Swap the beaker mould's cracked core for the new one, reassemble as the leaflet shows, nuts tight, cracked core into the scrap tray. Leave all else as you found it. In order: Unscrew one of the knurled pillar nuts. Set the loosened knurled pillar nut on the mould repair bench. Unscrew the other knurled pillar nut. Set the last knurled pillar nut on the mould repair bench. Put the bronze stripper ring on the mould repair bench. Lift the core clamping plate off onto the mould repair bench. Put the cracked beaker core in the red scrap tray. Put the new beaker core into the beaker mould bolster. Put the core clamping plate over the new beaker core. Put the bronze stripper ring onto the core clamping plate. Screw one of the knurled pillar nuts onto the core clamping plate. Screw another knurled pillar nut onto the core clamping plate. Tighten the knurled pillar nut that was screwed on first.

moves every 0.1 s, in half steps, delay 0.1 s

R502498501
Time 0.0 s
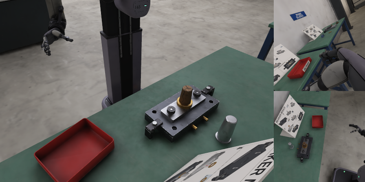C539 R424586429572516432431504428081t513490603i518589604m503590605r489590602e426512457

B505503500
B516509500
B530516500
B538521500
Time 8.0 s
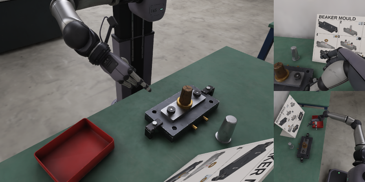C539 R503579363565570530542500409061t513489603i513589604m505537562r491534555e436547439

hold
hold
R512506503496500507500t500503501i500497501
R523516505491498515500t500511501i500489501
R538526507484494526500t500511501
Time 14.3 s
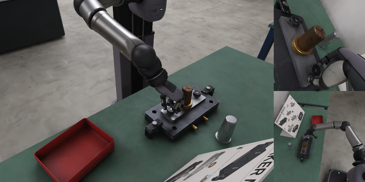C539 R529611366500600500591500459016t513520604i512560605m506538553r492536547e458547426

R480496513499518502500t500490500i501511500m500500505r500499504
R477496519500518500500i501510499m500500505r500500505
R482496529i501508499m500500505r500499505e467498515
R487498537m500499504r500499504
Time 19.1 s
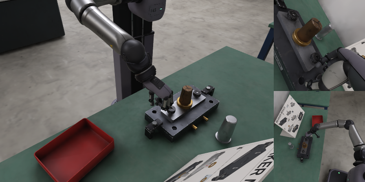C539 R521609365501600500586499448027t513510604i512564605m506536562r492534555e454545428

R518500520
R502498534i501496500
R497498538i501492501
R499498539i501492501
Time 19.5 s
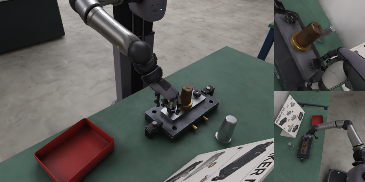C539 R524610368500600499586499448034t513510604i512577605m506536562r492534555e453544428

R493498542i501489501e469504516
R484498542i502486501
R475498525i501485500
R475498503i500485499
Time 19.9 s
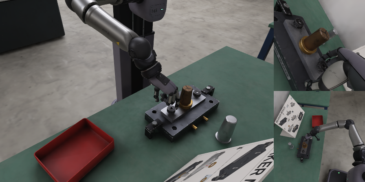C539 R524610374500600499586500449032t513510604i513573606m506536562r492534555e448544431

R486498482i500492499
R497500470i500502500
R502498466i500506501
R503500464i499511501
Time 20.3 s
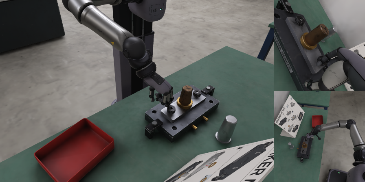C539 R521609371500600500586500448025t513510604i514558604m506536562r492534555e449544430

R510500457i498515501
R521502459i497518501
R531502477i497521501
R532502501i498521500
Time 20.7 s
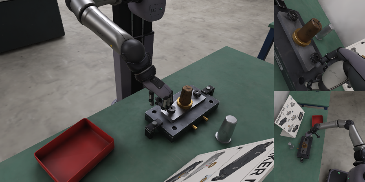C539 R521609365501600500586499448027t513510604i512563605m506536562r492534555e453545428

R520500522
R503498533i501496500
R498498527i501491501
R498498518
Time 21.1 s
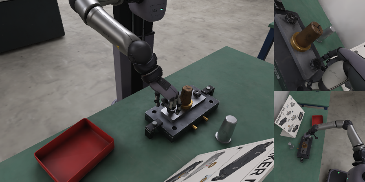C539 R524610368500600500586499448034t513510604i511577605m506536562r492534555e453544428

Ri502490501
R499498509i502488500
Ri503487500
Ri502485500
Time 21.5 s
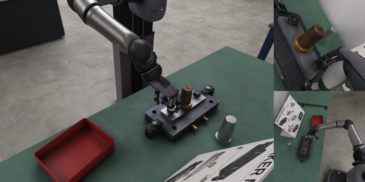C539 R525609368500600499586499448034t513510604i511577605m506536562r492534555e452543429

Ri502484500
Ri502483500
Ri502481499
Ri502480499
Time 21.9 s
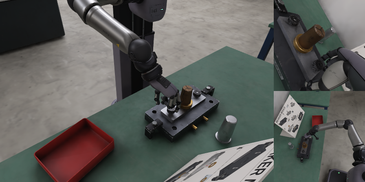C539 R525609368501600499586499448034t513510604i512576605m506536562r492534555e452543429

R494498513i502479499
R495498523i502478498
R489498533i501478498
R480500540i500477498
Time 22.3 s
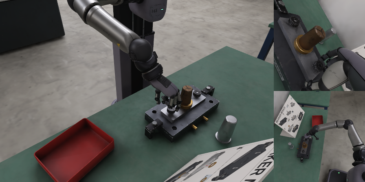C539 R526609370501600500586499449032t513510604i514573605m506536562r492534555e451543429

R471500527i500480497
R474500508i499494499
R486498489i499511502
R497498475i498516502
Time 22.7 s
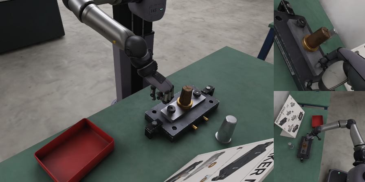C539 R521610374500600500586499448022t513510604i514553603m506536562r492534555e447543431

R501498468
R500498465i499509500
R506498459i498513501
R517500457i498517501
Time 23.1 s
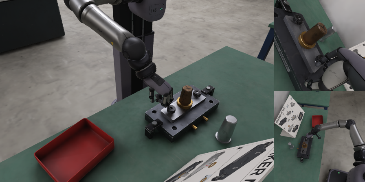C539 R520609369500600500586500448024t513510604i514556604m506536562r492534555e450544430

R529502468i498519501
R534502490i498521500
R525500513i499514499
R507498530i501500500e487498506
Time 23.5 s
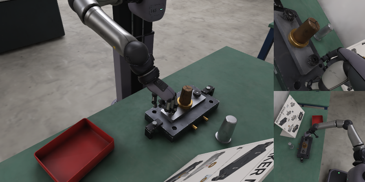C539 R524610365500600500586500448033t513510604i512575605m506536562r492534555e455543427

R499496539i501493501e478500510
R499496539i501491501
R496498540i501491501
R487498544i502488500
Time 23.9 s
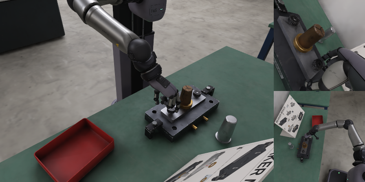C539 R525609370500600500586499448035t513510604i511578605m506536562r492534555e451543429

R477498533i502486500
R473498514i501484500
R481498488i500490500
R495498474i499500500
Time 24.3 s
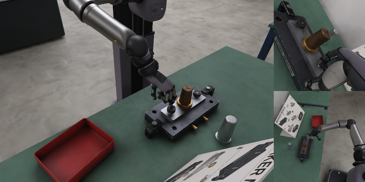C539 R521609374500600500586499448028t513510604i514564605m506536562r492534555e447543431

R502498466i499505500
R502498463i499508500
R506500459i498513501
R517502457i497516501
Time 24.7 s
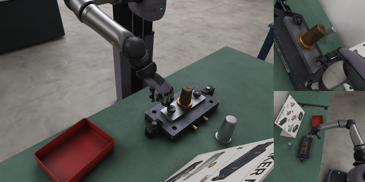C539 R520609369500600500586500448024t513510604i514556604m506536562r492534555e450544430

R526504469i497519501
R532504489i498522501
R525502513i499516500
R510496530i501501500
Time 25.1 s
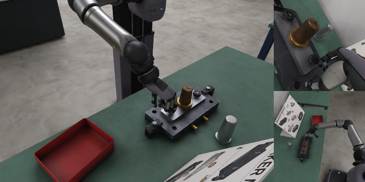C539 R524609365500600500586500448033t513510604i511575605m506536562r492534555e455543427

R499496539i501493500
R499498539i501491500
R496498540i501491500
R485498543i502488501
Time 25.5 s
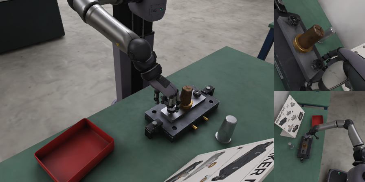C539 R525609370500600499586499448035t513510604i511579604m506536562r492534555e452542429

R477498533i502486501
R473498514i501485500
R481500488i500491500
R494500472i499501500
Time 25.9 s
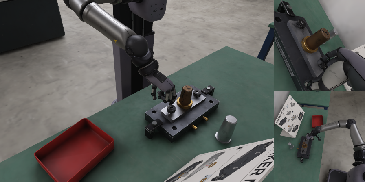C539 R521609374500600500586499448028t513510604i513564605m506536562r492534555e448542431

R502498466i499505500
R503498464i499508500
R508500460i498512501
R519502458i498516501
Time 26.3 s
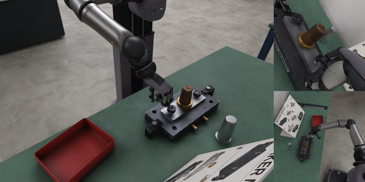C539 R520608369500600500586499448024t513510604i514557604m506536562r492534555e451543430

R528502470i498519501
R533502492i499519500e525506487
R519500514i500506500
R504498531i501496500
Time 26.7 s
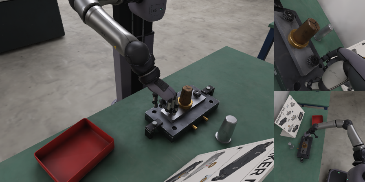C539 R524609365500600500586500449033t513510604i512576605m506536562r492534555e455543427

R499498532i501493500
Ri501494500
Ri501492500
Ri501490500
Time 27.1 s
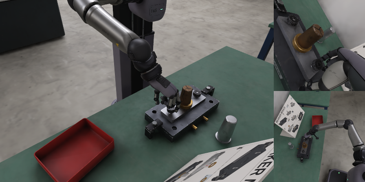C539 R525609369500600500586499448034t513510604i512576605m506536562r492534555e453543428

Ri501489500
Ri501488500
Ri501487500
Ri500485500
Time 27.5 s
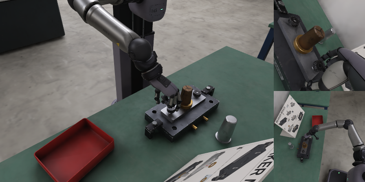C539 R525609369501600500586499449033t513510604i513575605m506536562r492534555e453543429

Ri500484500
Ri500484500
R497500501t500504500i500496500
R506502494502504501500i500499500
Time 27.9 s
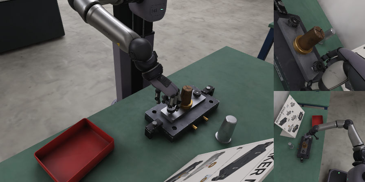C539 R525609369501600499586499449032t513510604i513574605m506536562r492534555e453543428

R516502486t500504500
R525502483500506500500t500504500i500499500
R526500485t500502500i500495500
R517498492499504502500t501511498i501486499m500500498r500500498
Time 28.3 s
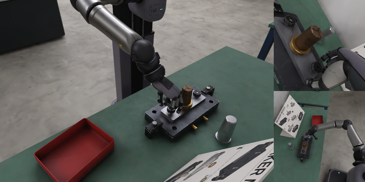C539 R528609366501600500584500446027t513515604i513572605m506536562r492534555e457542427

Rt500501500i500497500m499500500r500499500
Ri500495500r500500501
R502498501t500505500i500493500r500500501
Rt501517496i502481496m500500498r500500498
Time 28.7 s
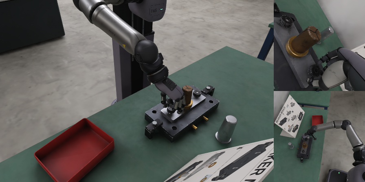C539 R529609366500600500584500445019t513518604i513563605m505536562r492534556e458542426

Rt500502500i500495500m501500500r500500499
Ri499497501r500500501
Rt500504500i500496500r500501500
Rt501512497i501490497m500500498r500500498
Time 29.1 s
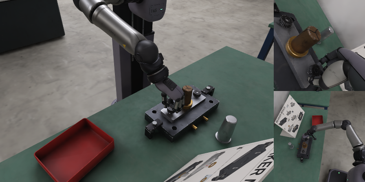C539 R529609365500600500584500445014t513520604i513557606m506536562r492534555e458542426

Rt501516496i502488496
Rm500500497r500500498
R501498503500498500500t501516496i502486497m500500497r500500498
R501498503500484500500r500500498
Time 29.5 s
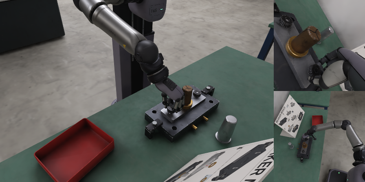C539 R529609365500600500584500446012t513522604i513557605m506536559r492534552e458542426

R501496503500468500500i501486496m500500497r500500498
R502496501500458500500
R502492501500456500500m500500497r500500498
R502478501498468499500
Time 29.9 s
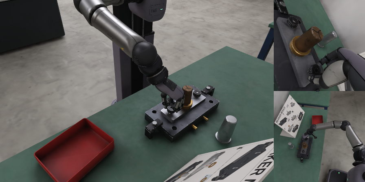C539 R529609365499600500593501463011t513523604i512557605m506536555r492534550e459545425

R497464501
R474456493498502499500m500501499r500501498
R445460482500516500500
R410474470500528500500
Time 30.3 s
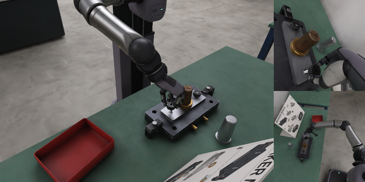C539 R525603364500600499594500467012t513523604i512557605m506537554r492535548e457544426

R386486460500534500500e449504522
R376502456500538500500m500501499r500501499e448516524
R381520457500538500500
R397552465500538500500
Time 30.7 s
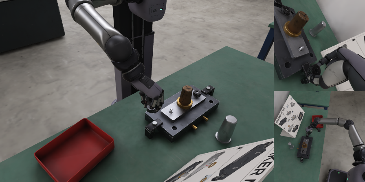C539 R507603357500600500586500449012t513523604i512557605m506538553r492536547e449545430

R417578470500538500500
R440588479500532500500
R459582486499526502500
R478564494499516502500
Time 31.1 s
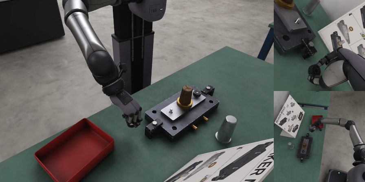C539 R495616353500600500575500433012t513523604i512557605m506538553r492536547e447549431

R489548498
R494528501500504500500
hold
R501502503
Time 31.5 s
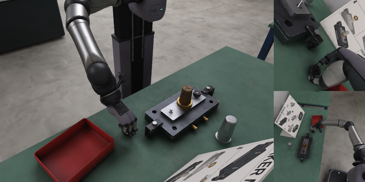C539 R494623352500600500572500431012t513523604i512557605m506538553r492536547e448551430

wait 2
R502498501t500508498i501493498
R502496501t500499500i500499500
Rt500498500i500501500
Rt500497500i500503500
Rt500497500i500504500
R502494504t500494500i500506500m500499502r500499502
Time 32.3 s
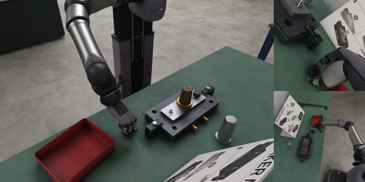C539 R494622352500600500572500431017t513519604i512560605m506538553r492536547e448551430

R504472505m500500505r500499504
R509446508m500500505r500499504
R522414514500504500500m500500505r500499505
R532390520500506500500m500499504r500499505
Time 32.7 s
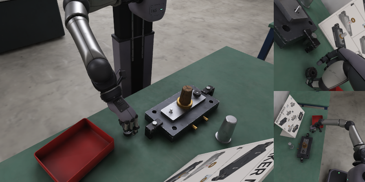C539 R495616353500600500572500430024t513515604i512565605m506538558r492534551e447548431

R543374526500508500500m500499504
R549372531500508500500e483464516
R561390538500508500500r500500501
R578412546500508500500
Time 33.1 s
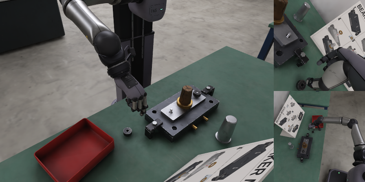C539 R503596357500600500568500427024t513514604i512565605m506537562r492534555e444542434

R596444557500508500500
R613470565500508500500
R621488570500508500500e540472480
R626496573500508500500e550472477
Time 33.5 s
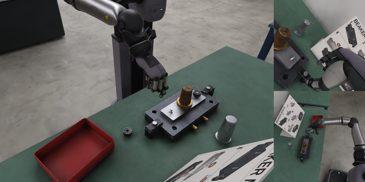C539 R519589367500600500565500424024t513514604i512565605m506537562r492534555e447536433

R628498574500508500500e560470476
R628500574500508500500e570468475
R623508571500508500500
R613522568500508500500
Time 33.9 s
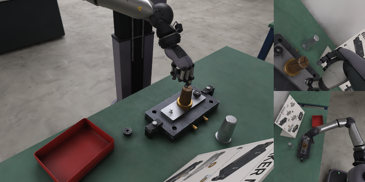C539 R540590378499600500562500421024t513514604i512565605m506537562r492534555e458531428

R595552556500508500500
R573578545501508498500
R551586532
R531580522e538532484
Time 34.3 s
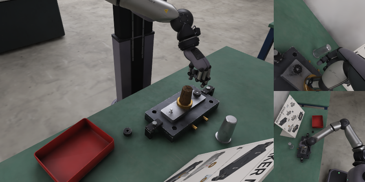C539 R553600386500600500558500419024t513514604i512565605m506537562r492534555e471531425

R516566512498502499500
R507554507
R502536504
hold
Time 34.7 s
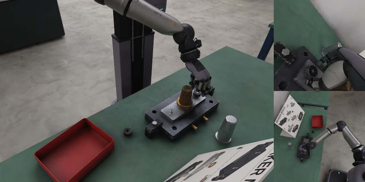C539 R555610387500600500557500418024t513514604i512565605m506537562r492534555e474535423

hold
hold
hold
Rt500504500i501496500
Rt500512500i501488500
